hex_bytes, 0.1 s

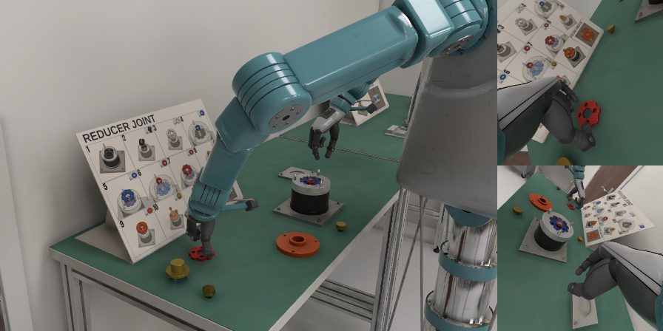R 227 485 1375, 0 100 0, -88 0 -47, 10, tips 16 29 124, 15 65 126, 7 43 74. L -92 571 974, -1 100 2, 43 2 -90, 33, tips 15 -14 109, 15 -80 110, 6 -43 74. Base. Camera 589, 1 36 93, 100 -3 0

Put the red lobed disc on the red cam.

800800800800800800E3C800800800800800800800800800805800838800800800A8C800800800800800800800800800800800800
